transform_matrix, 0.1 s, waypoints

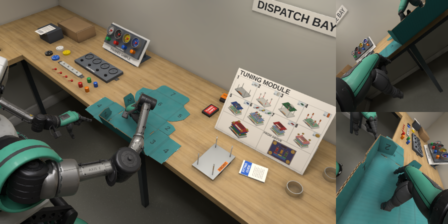R 564 -9 893, 0 -1 -100, 12 99 -1, 70, tips 16 -10 122, 15 107 123, 6 44 74, -10 40 66, -22 39 60. L 398 188 852, 38 -3 -93, -92 6 -38, 70, tips 15 12 123, 16 -101 125, 6 -43 74, -10 -41 66, -22 -39 60. Base. Camera -51 -802 1886, 54 50 -68, 68 -74 0
right matrix: -0.992 0.123 -0.002 0.564 0.123 0.992 -0.009 -0.009 0.001 -0.009 -1.000 0.893; gripper: 0.070; thumb: 0.016 -0.010 0.122; index: 0.015 0.107 0.123; middle: 0.006 0.044 0.074; ring: -0.010 0.040 0.066; little: -0.022 0.039 0.060
left matrix: -0.061 -0.924 0.377 0.398 -0.998 0.055 -0.025 0.188 0.003 -0.378 -0.926 0.852; gripper: 0.070; thumb: 0.015 0.012 0.123; index: 0.016 -0.101 0.125; middle: 0.006 -0.043 0.074; ring: -0.010 -0.041 0.066; little: -0.022 -0.039 0.060
base: 0.000 0.000 0.000

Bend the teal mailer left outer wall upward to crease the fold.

right matrix: -0.992 0.124 -0.005 0.564 0.124 0.992 -0.001 -0.011 0.004 -0.001 -1.000 0.885; gripper: 0.055; thumb: 0.013 -0.007 0.122; index: 0.016 0.104 0.124; ring: -0.010 0.040 0.067; little: -0.021 0.038 0.060
left matrix: 0.087 -0.911 0.402 0.419 -0.996 -0.081 0.032 0.180 0.003 -0.403 -0.915 0.837; index: 0.016 -0.107 0.124; ring: -0.010 -0.040 0.066; little: -0.021 -0.039 0.059
base: 0.000 -0.001 0.000
